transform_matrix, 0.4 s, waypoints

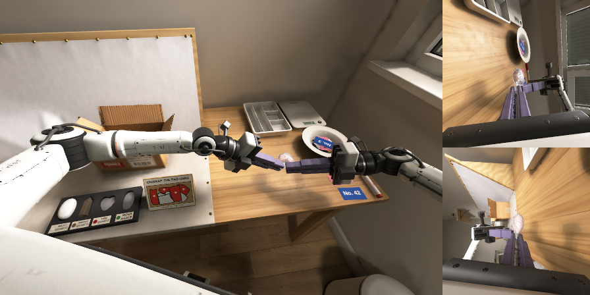R 495 -112 98, -10 94 -32, -9 -33 -94, 7. L 493 -76 100, 26 -84 -47, 14 -45 88, 4. Base. Head 15 48. Camera 146 20 530, 65 17 -74, 26 -97 0
right matrix: 0.990 -0.095 -0.101 0.495 0.064 -0.333 0.941 -0.112 -0.123 -0.938 -0.323 0.098; gripper: 0.007
left matrix: 0.954 0.142 0.265 0.493 0.300 -0.445 -0.843 -0.076 -0.002 0.884 -0.467 0.100; gripper: 0.004
base: 0.000 0.000 0.000
head: 0.261 0.837

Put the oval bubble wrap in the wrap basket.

right matrix: 0.990 -0.095 -0.100 0.495 0.063 -0.333 0.941 -0.112 -0.122 -0.938 -0.324 0.098; gripper: 0.000
left matrix: 0.954 0.141 0.266 0.493 0.301 -0.444 -0.844 -0.076 -0.001 0.885 -0.465 0.100; gripper: 0.000
